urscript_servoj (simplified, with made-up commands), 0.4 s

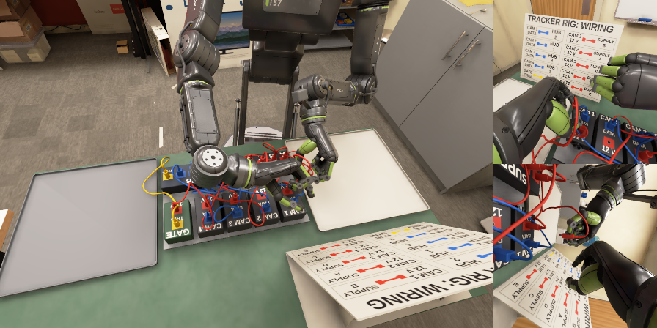R joints 66 6 -51 28 122 -77 -157, 627 34 170, 48 73 -48, -77 62 15, 13, tips 15 27 124, 15 67 125, 6 43 74, -10 41 66, -22 39 59. L joints 27 10 -45 105 -21 -86 108, 551 54 133, 55 -36 -75, -61 -79 -7, 2, tips 17 -34 107, 18 -57 108, 6 -46 63, -10 -43 56, -22 -42 51. Torso joints 429. Base. Camera 856 -102 625, -57 1 -82, -6 100 5
right: servoj([1.1469, 0.0973, -0.8956, 0.4875, 2.1227, -1.3458, -2.7459])
right: rq_move(220)
right: set_thumb([0.015, 0.027, 0.124])
right: set_index([0.015, 0.067, 0.125])
right: set_middle([0.006, 0.043, 0.074])
right: set_ring([-0.010, 0.041, 0.066])
right: set_little([-0.022, 0.039, 0.059])
left: servoj([0.4776, 0.1728, -0.7896, 1.8274, -0.3620, -1.5067, 1.8860])
left: rq_move(248)
left: set_thumb([0.017, -0.034, 0.107])
left: set_index([0.018, -0.057, 0.108])
left: set_middle([0.006, -0.046, 0.063])
left: set_ring([-0.010, -0.043, 0.056])
left: set_little([-0.022, -0.042, 0.051])
set_torso([0.429])
set_base([0.000, 0.000, 0.0000])

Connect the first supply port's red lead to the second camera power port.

right: servoj([1.1464, 0.0989, -0.8959, 0.4913, 2.1226, -1.3450, -2.7430])
right: set_middle([0.006, 0.043, 0.075])
right: set_little([-0.021, 0.039, 0.059])
left: servoj([0.5223, 0.0825, -0.8416, 1.6860, -0.4015, -1.4793, 1.9401])
left: rq_move(254)
left: set_thumb([0.018, -0.042, 0.102])
left: set_index([0.020, -0.049, 0.103])
left: set_ring([-0.010, -0.043, 0.055])
left: set_little([-0.021, -0.042, 0.051])
set_base([0.000, 0.000, 0.0001])
